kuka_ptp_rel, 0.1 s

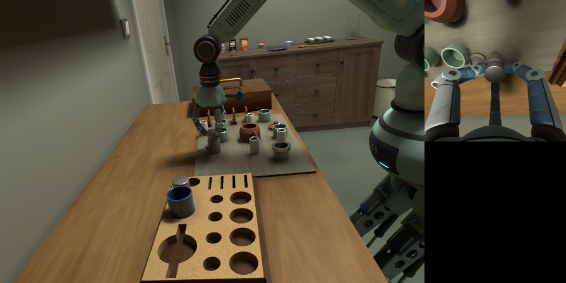R joints 7 35 88 1 44 -60, 547 -74 85, 5 -2 -100, 61 79 2, 35, tips 0 -27 146, 22 12 146, -22 13 146. Torso joints 255. Base. Camera 520 782 437, 3 -91 -41, -99 1 -11

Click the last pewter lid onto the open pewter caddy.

PTP_REL {A1 -0.02, A2 0.38, A3 -0.01, A4 0.00, A5 -0.38, A6 0.01}
GRIP(20.3)
